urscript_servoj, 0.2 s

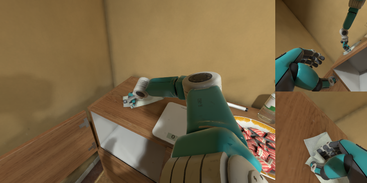R joints -43 93 29 83 66 -37 45, 344 -454 810, 3 -2 -100, 84 -55 3, 20, tips 11 20 81, 14 49 82, 3 51 82, -9 51 81, -18 52 72. L joints 52 55 -77 118 7 19 58, 290 -9 860, 8 -82 -56, -27 52 -81, 34, tips 10 -9 82, 14 -53 83, 2 -53 83, -8 -54 80, -18 -55 72. Torso joints 269. Head -60 33. Camera 98 -78 1178, 42 -73 -55, -87 -50 0
servoj([-0.7498, 1.6152, 0.5110, 1.4434, 1.1551, -0.6415, 0.7783]) # right
rq_move(176) # right
set_thumb([0.011, 0.020, 0.081]) # right
set_index([0.014, 0.049, 0.082]) # right
set_middle([0.003, 0.051, 0.082]) # right
set_ring([-0.009, 0.051, 0.081]) # right
set_little([-0.018, 0.052, 0.072]) # right
servoj([0.9151, 0.9675, -1.3504, 2.0549, 0.1236, 0.3323, 1.0134]) # left
rq_move(117) # left
set_thumb([0.010, -0.009, 0.082]) # left
set_index([0.014, -0.053, 0.083]) # left
set_middle([0.002, -0.053, 0.083]) # left
set_ring([-0.008, -0.054, 0.080]) # left
set_little([-0.018, -0.055, 0.072]) # left
set_torso([0.269])
set_head([-1.0465, 0.5763])

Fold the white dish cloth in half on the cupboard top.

servoj([-0.7646, 1.6368, 0.5027, 1.4206, 1.1776, -0.6165, 0.7756]) # right
rq_move(245) # right
set_thumb([0.011, 0.031, 0.077]) # right
set_index([0.014, 0.040, 0.080]) # right
set_middle([0.003, 0.044, 0.081]) # right
set_ring([-0.009, 0.043, 0.081]) # right
set_little([-0.018, 0.045, 0.072]) # right
servoj([0.9140, 0.9689, -1.3495, 2.0582, 0.1237, 0.3307, 1.0123]) # left
rq_move(116) # left
set_ring([-0.008, -0.053, 0.080]) # left
